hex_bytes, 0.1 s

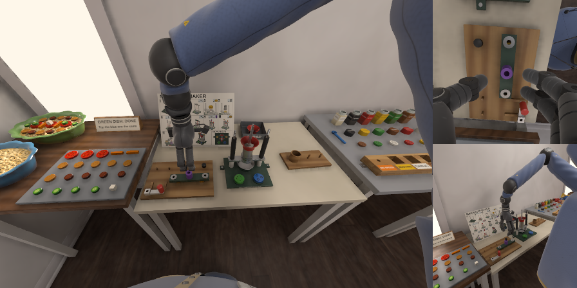R -108 428 386, 0 100 2, 5 2 -100, 52, tips 0 -38 177, 15 36 178, -15 36 178. Head 8 42. Camera 586, 0 67 74, 100 0 0

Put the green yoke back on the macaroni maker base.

7DA8168BF7F08027FEA8E800800800800800800800800800800800
